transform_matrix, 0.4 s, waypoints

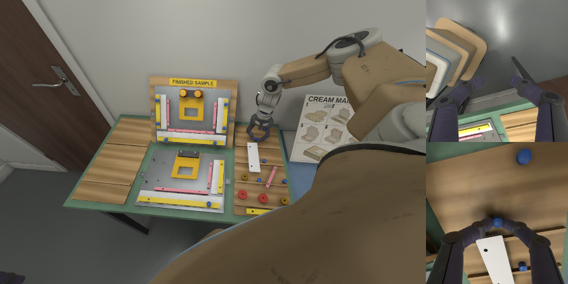R 355 -496 26, 0 0 -100, -82 -57 0, 11, tips 0 -13 146, 0 14 146. L 296 300 150, 0 1 -100, 83 55 0, 37, tips 0 27 146, 0 -27 146. Base. Head -36 52. Camera 78 -45 628, 50 -36 -79, -59 -81 0
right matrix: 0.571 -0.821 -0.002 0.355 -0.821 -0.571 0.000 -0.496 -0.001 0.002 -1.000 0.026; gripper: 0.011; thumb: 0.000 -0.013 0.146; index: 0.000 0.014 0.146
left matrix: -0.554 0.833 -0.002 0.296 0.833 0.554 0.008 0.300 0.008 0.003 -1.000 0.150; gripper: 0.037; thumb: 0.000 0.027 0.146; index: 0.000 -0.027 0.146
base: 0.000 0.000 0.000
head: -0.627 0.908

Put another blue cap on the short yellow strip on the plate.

right matrix: 0.571 -0.821 -0.001 0.351 -0.821 -0.571 0.000 -0.456 -0.001 0.001 -1.000 0.056; gripper: 0.000; thumb: 0.000 -0.009 0.145; index: 0.000 0.008 0.145
left matrix: -0.554 0.833 -0.001 0.295 0.832 0.554 0.006 0.300 0.006 0.002 -1.000 0.150
